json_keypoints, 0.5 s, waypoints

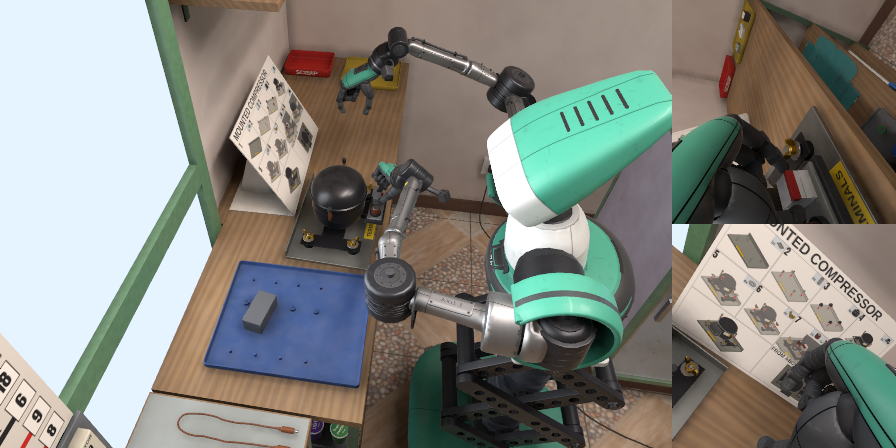R 486 -477 1039, -1 0 -100, 100 0 -1, 30, tips 15 16 125, 15 78 125, 6 44 74, -10 40 66, -21 39 59. L 392 -284 903, 49 -2 -87, 2 100 -1, 20, tips 14 -23 124, 15 -71 125, 6 -44 66, -10 -42 58, -22 -41 53. Base. Camera 374 719 1848, 9 -68 -73, -99 -14 0
{"right": {"points": [487.0, -477.3, 1158.7, 460.7, -476.9, 1039.0, 511.1, -476.8, 1038.5], "thumb": [15.4, 15.6, 124.6], "index": [15.0, 78.3, 125.2], "middle": [5.9, 43.6, 74.0], "ring": [-9.6, 40.3, 65.6], "little": [-21.4, 39.2, 59.4]}, "left": {"points": [333.0, -281.8, 1007.5, 392.4, -264.5, 902.7, 391.5, -304.4, 903.2], "thumb": [13.9, -22.6, 123.8], "index": [14.9, -71.3, 125.4], "middle": [6.2, -43.8, 65.9], "ring": [-10.0, -41.9, 58.1], "little": [-22.0, -40.8, 53.0]}, "base": [0.0, 0.0, 0.000]}

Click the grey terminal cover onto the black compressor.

{"right": {"points": [486.8, -477.2, 1158.8, 460.4, -476.9, 1039.0, 511.1, -476.8, 1038.6], "thumb": [14.9, 15.2, 124.9], "index": [14.6, 78.5, 125.4], "middle": [5.9, 43.6, 74.1], "ring": [-9.6, 40.4, 65.6], "little": [-20.9, 39.0, 59.1]}, "left": {"points": [332.5, -280.0, 1056.6, 391.9, -262.0, 951.8, 390.9, -303.3, 952.3], "thumb": [14.9, -21.6, 124.8], "index": [14.8, -72.3, 125.4], "middle": [6.2, -43.8, 73.9], "ring": [-9.9, -41.0, 64.0], "little": [-21.3, -39.5, 58.4]}, "base": [-0.2, 0.0, 0.000]}
